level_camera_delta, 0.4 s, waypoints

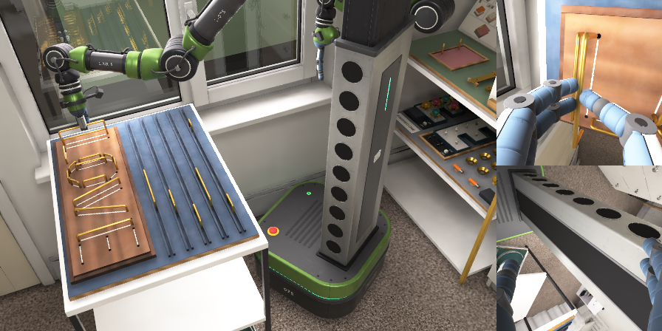R 264 844 1434, 34 71 -61, 72 -62 -32, 126, tips 0 -75 146, 12 74 147, -12 74 147. L -562 866 1197, -11 95 29, 35 31 -88, 1, tips 0 9 145, 12 -9 147, -12 -9 147. Base. Camera 1754, -3 67 75, 100 5 0

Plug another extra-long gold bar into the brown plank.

R500500500 L500528499506500503499t500490495i500509497m500509496 B500500500
